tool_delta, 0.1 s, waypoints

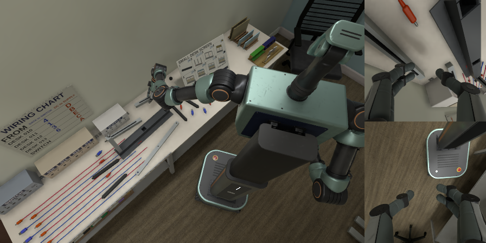R 646 1237 383, -5 100 -4, -95 -4 30, 45, tips 0 -31 145, 12 30 146, -12 30 146. L -222 1189 754, -36 88 -30, 8 -29 -95, 42, tips 0 30 145, 12 -29 147, -12 -29 147. Base. Camera 1271, 0 90 44, 100 0 0

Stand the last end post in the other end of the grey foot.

R500500500500500500501t500500500i500500500m500500500 L506487495503502489501t500500500i500500500m500500500 B500500499
